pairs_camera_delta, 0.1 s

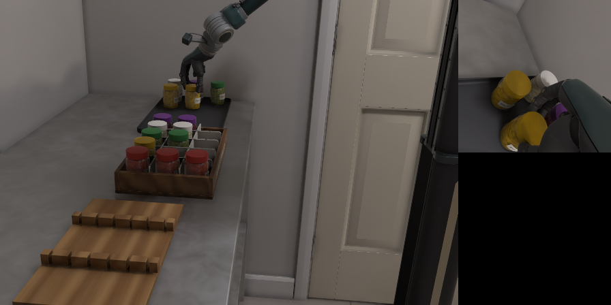R -117 -210 1575, -4 93 37, -65 -30 70, 40, tips 15 19 124, 23 73 125, 6 74 125, -10 40 62, -21 40 56. Base. Camera 446, 3 -93 -36

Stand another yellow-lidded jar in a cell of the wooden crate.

position x=+1 y=-33 z=-12 rotation rx=+0.0 ry=+0.0 rz=+0.1 grip=-15 thumb thumb_x=+1 thumb_y=+14 thumb_z=-2 index index_x=-1 index_y=-8 index_z=-1 middle middle_x=+0 middle_y=-7 middle_z=-2 ring ring_x=+0 ring_y=+0 ring_z=-3 little little_x=+0 little_y=+0 little_z=-2 | base forward=+0 left=+0 turn_left=+0.0
